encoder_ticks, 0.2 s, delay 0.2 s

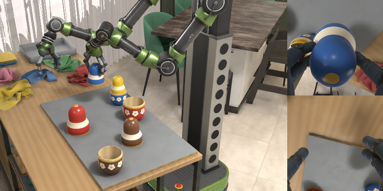R joints 13 35 79 21 -80 150, 710 -332 174, 0 0 -100, -94 -34 0, 89, tips 0 -54 146, 12 53 147, -12 53 147. L joints -34 26 99 18 -88 156, 536 -122 201, 1 -1 -100, 46 -89 1, 56, tips 0 35 144, 12 -38 146, -12 -37 147. Torso joints 656. Base. Camera 1257 1468 977, -48 -74 -47, -84 54 0
2201,2451,2943,2288,1142,3750,89,0,-54,146,12,53,147,-12,53,147,1666,2348,3172,2257,1043,3827,56,0,35,144,12,-38,146,-12,-37,147,656,0,0,2048

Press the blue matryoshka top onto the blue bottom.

2201,2451,2944,2288,1142,3750,90,0,-53,146,12,52,147,-12,53,147,1663,2315,3335,2261,912,3866,41,0,6,135,12,-10,140,-12,-11,141,656,0,0,2048
